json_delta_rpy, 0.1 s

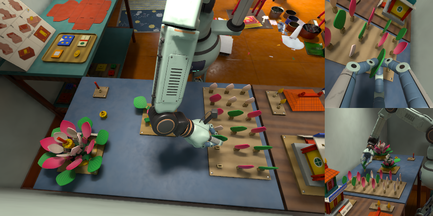R 495 78 107, 0 79 -61, 100 -5 -5, 0, tips 0 -9 146, 6 4 146, -6 4 146. Base. Camera 687 -99 652, -50 -5 -86, -7 100 -1

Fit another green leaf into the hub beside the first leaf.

{"arm": {"position": {"x": -0.3, "y": -16.5, "z": 5.9}, "rotation": {"roll": 1.5, "pitch": 2.9, "yaw": -2.2}}}
